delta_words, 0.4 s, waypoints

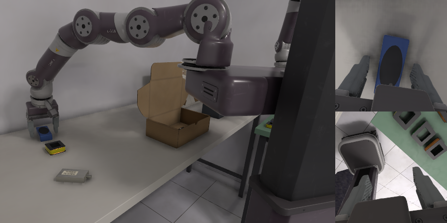R 526 197 961, 4 99 -15, 96 0 26, 72. L -452 354 767, -16 97 21, 79 0 62, 71. Base. Camera 379, 2 30 95, 100 -7 0

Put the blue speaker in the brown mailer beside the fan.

R right 0 L left 1 down 4 close 40 B500500500
